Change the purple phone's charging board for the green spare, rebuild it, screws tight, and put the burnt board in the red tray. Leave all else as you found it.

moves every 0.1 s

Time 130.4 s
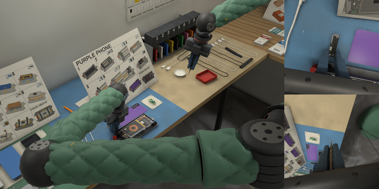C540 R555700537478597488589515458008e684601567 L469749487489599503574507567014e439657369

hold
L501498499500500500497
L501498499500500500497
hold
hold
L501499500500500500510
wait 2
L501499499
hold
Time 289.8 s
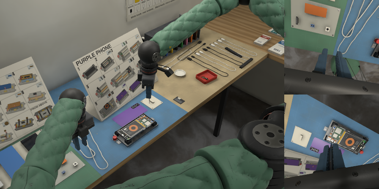C540 R505710497500600500495500400008e610619560 L444718437500600500573500569020e447643311

R467513465500466500500
R468516467500473501500
R470521469500484501500
R472523470e460520475 L502498500
R475524473
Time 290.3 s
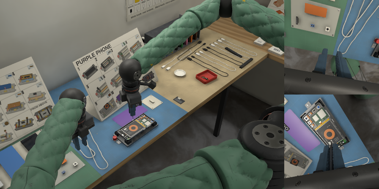C540 R488721480501600500534500406008e588628549 L444718437500600500573500569020e447643312

R479520478
R486516485
R494512492
R499510498
R502508499
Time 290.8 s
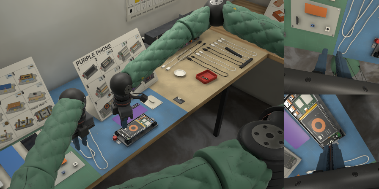C540 R481729474500600500534500406008e580634543 L444718437500600500573500569020e447643312

R502505500
hold
hold
hold
hold
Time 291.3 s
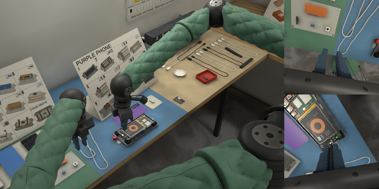C540 R481731474500600500534500406008e580635543 L444718437500600500573500569020e447643312

hold
R502498500 L502498500
R503498501 L503497501
hold
L503497500
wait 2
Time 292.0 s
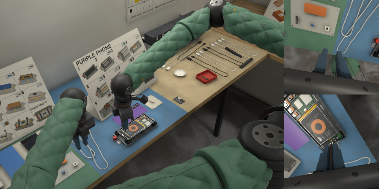C540 R481731474500600500534500406008e580635543 L444717437500600500573500569020e447643312

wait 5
R501499500
hold
R501500499
R502500499
R502500499
hold
R501499500
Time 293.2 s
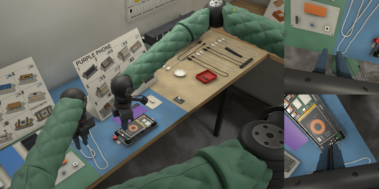C540 R481732474500600500534500406008e580635543 L444717437500600500573500569020e447643312

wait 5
R502499500
hold
hold
R501499499
hold
hold
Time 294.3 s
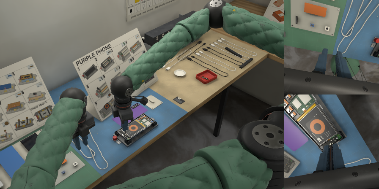C540 R481732474500600500534500406008e580636543 L444717437500600500573500569020e447643312

hold
hold
hold
R502499501
hold
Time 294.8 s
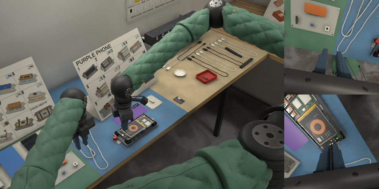C540 R481732474500600500534500406008e580636543 L444717437500600500573500569020e447643312

hold
hold
R502499499
hold
R501499500
